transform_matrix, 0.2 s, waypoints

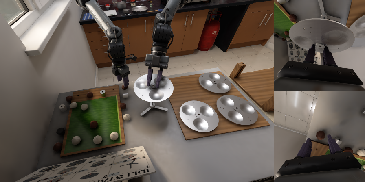R 174 -142 54, 0 0 -100, 87 50 0, 54. L 362 -16 181, 56 -31 -77, 49 87 0, 29. Base. Camera 755 -148 587, -67 10 -74, 20 98 -5
right matrix: -0.497 0.867 -0.001 0.174 0.867 0.497 0.002 -0.142 0.002 0.000 -1.000 0.054; gripper: 0.054
left matrix: -0.673 0.486 0.558 0.362 0.373 0.874 -0.312 -0.016 -0.639 -0.002 -0.769 0.181; gripper: 0.029
base: 0.000 0.000 0.000

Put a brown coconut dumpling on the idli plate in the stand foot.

right matrix: -0.498 0.867 -0.001 0.174 0.867 0.498 0.002 -0.142 0.002 0.000 -1.000 0.054
left matrix: -0.672 0.486 0.559 0.362 0.372 0.874 -0.312 -0.015 -0.640 -0.002 -0.768 0.175; gripper: 0.016
